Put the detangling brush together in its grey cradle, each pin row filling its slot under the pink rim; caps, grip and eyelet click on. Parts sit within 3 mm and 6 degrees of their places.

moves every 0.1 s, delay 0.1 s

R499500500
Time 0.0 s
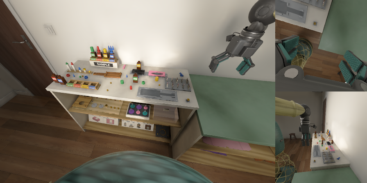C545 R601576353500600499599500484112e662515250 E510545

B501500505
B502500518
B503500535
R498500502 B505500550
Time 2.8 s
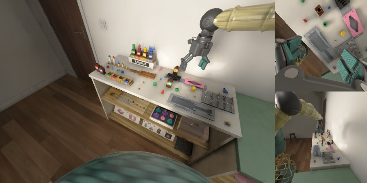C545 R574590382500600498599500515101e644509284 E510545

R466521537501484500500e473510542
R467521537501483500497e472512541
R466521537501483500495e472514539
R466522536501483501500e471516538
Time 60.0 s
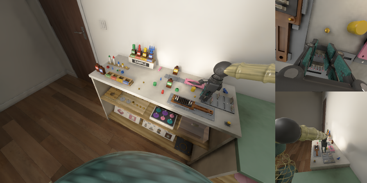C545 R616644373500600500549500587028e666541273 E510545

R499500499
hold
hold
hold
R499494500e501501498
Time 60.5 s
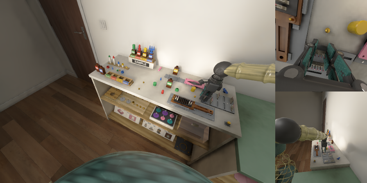C545 R616644372500600500549500587028e666541273 E510545

R497489500e501499497
R488483497e498494499
R477480493e496489500
R465481490e493487505
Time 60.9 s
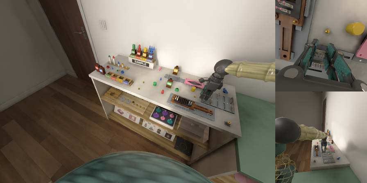C545 R614640372500600500549500587028e666540272 E510545

R456483488e491486509
R452485487e488484512
R452486486499499500500e488486513
R456492487
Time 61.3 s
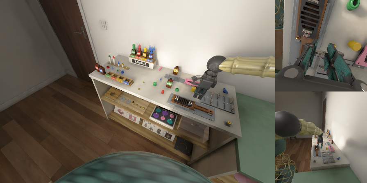C545 R596633367501600500549499587028e662533275 E510545

R463500490
R478512494500500501500
R493521498
R501520500
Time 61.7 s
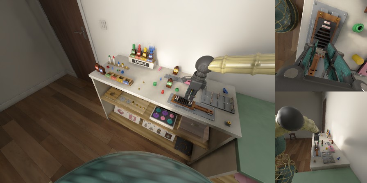C545 R581632363501600500548500588028e658529282 E510545

R500512501e501507504
R499505500
hold
hold
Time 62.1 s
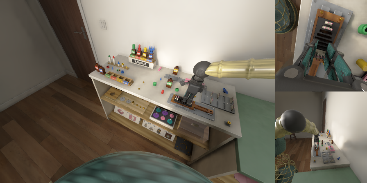C545 R581639363500600500548500588028e658532284 E510545

hold
R500501500
R500502500
R500502500
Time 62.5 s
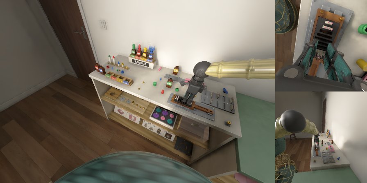C545 R581639363500600500548500588028e658532284 E510545

hold
R499502500
R499503500
hold
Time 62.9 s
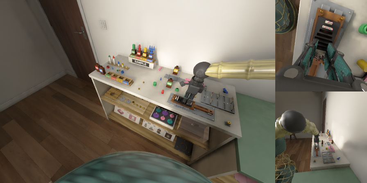C545 R581640363500600500548500588028e657532284 E510545

hold
hold
R500503499
R500506500
R500506500
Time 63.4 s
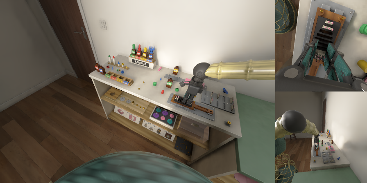C545 R581641363500600500548500588028e658532284 E510545

R499503500500500500510
hold
hold
hold
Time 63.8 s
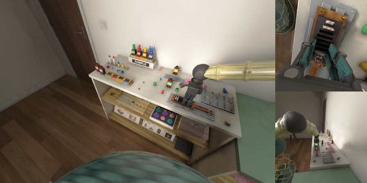C545 R581643363500600500548500588038e657533285 E510545

R500499500
R500495500
R500489500
R500479500e502494492
R504472501500500500503e504494488
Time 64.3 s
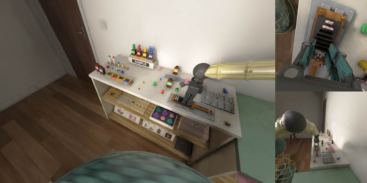C545 R581640363500600500548500588038e657532284 E510545

R520479506e508499485
R538491512500500500504e511505483
R547499515e513511483
R549502516500500500504e512513485
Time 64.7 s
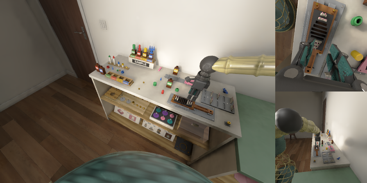C545 R590632366500600500548500588045e661532278 E510545

R547502515e510512488
R547502515e509511490
R548502516e507510492
R547502516e506510494
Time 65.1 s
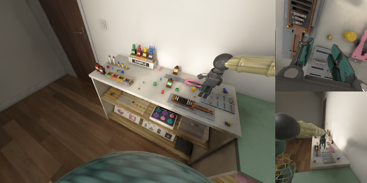C545 R611633372499600500548501588049e666537272 E510545

R544502514
R540502513
R532503510
R524505508
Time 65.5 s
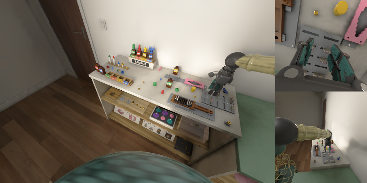C545 R631634379499600500548501588049e668541270 E510545

R514506505
R506505503
R502502501
R500500500
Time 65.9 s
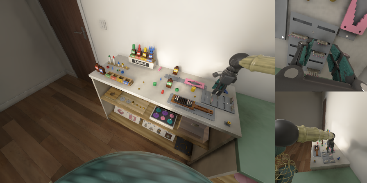C545 R638637381500600500548500588049e668542270 E510545

hold
hold
R498502500
R498506500500501500500e501505502
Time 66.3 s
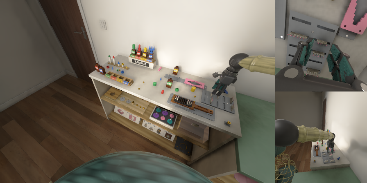C545 R639637381500600500548500588049e668542270 E510545

R498510500
R499513500
R499512500
R499509500500500499500
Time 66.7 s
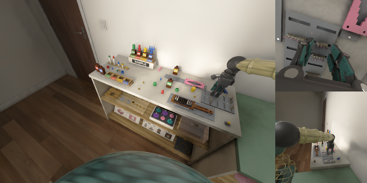C545 R638642381500600500549500587049e668544271 E510545

R499506500
R499503500
R500501500
R500500500500500500473
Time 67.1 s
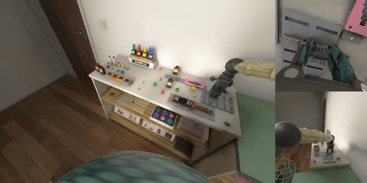C545 R638645381501600500549500587049e668545272 E510545

hold
R499499500
hold
hold
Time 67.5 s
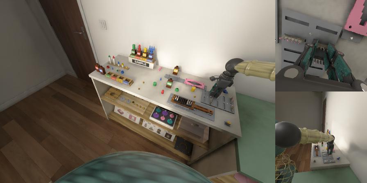C545 R638645381501600500549500587028e668545272 E510545

hold
R499499500500500500491
hold
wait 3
R499494500
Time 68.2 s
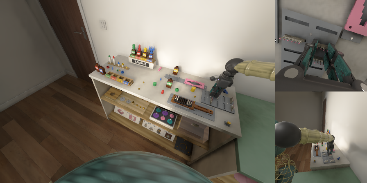C545 R638645381501600500549500587028e668545272 E510545

R497487499
R486482497e500495496
R472480494
R459484491500500500500
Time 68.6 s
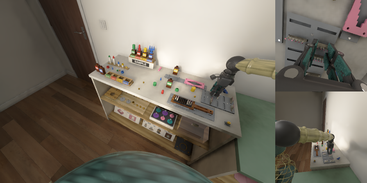C545 R636640381500600500549500587028e668543271 E510545

R449488490e493488506
R446491489e492489509
R445493488e490488512
R445493488e488487515
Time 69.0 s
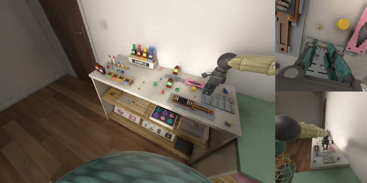C545 R616634377501600500549499587028e665537274 E510545

R445493489e486486517
R446493489e485486518
R446494489e483486520
R448496490e482487521
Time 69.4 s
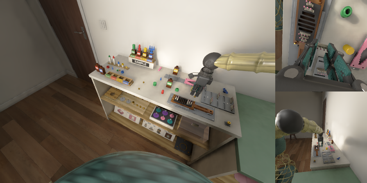C545 R592631371501600500549499587028e659531281 E510545

R453500490e482490521
R470512494e488499517
R488522498e495507512
R498521499e500509507
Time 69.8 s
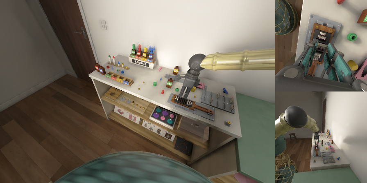C545 R573632368501600500549499587028e652527290 E510545

R500513500
R499505500
hold
R501500500
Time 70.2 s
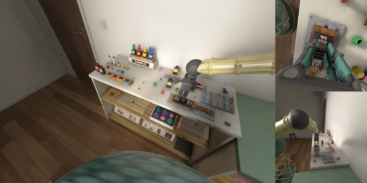C545 R572639368500600500549500587028e651530292 E510545

hold
hold
hold
R499501498500499500500
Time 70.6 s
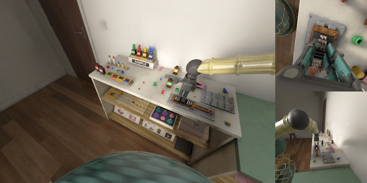C545 R573639368500600500549500587028e651530292 E510545

R500502497
R501502498
R500501500
R499502500
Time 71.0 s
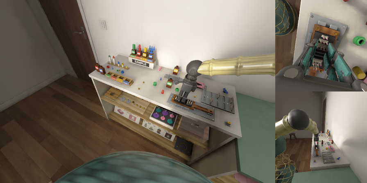C545 R573639367500600500548500588028e652530291 E510545

R499503500
hold
hold
hold
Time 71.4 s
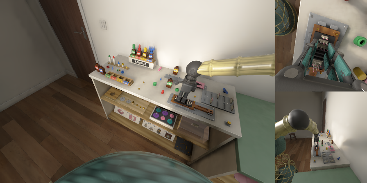C545 R573640367500600500548500588028e652530292 E510545

R500503500
R500506500
R500505500
R499502500500500500510
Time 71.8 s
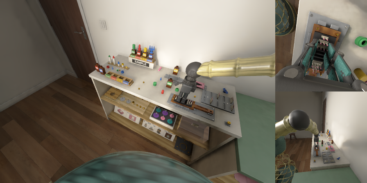C545 R573642367500600500548500588028e652531292 E510545

R499500500
hold
hold
hold
R500495500
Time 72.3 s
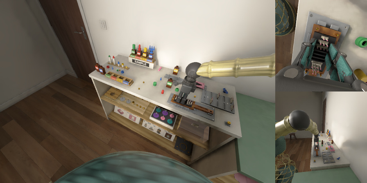C545 R573642367500600500548500588038e651531293 E510545

R500489500
R500479500e502494493
R503473500500500500504e504493489
R521480503e510498483
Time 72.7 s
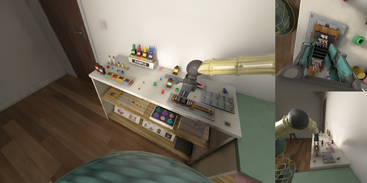C545 R573638367500600500548500588038e652529291 E510545

R539491507500500500506e516506478
R548498508e519512477
R550501508500500500505e518513478
R549501508500500499500e515511480
